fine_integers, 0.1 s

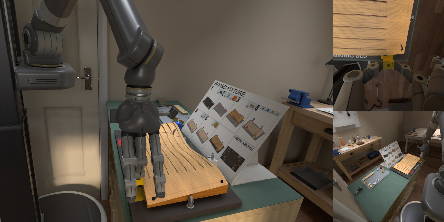R 241 -592 108, -2 -7 -100, -20 -98 8, 25, tips 0 -26 176, 30 111 167, 0 22 178, -30 111 167. Base. Camera 71 -995 407, 49 81 -32, 87 -49 9
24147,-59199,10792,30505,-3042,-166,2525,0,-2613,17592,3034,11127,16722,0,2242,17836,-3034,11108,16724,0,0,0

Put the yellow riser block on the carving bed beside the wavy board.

24217,-59141,9174,30498,-3052,-152,1022,0,-2280,17514,3034,11204,16652,0,1628,17651,-3034,11185,16706,9,-1,-1
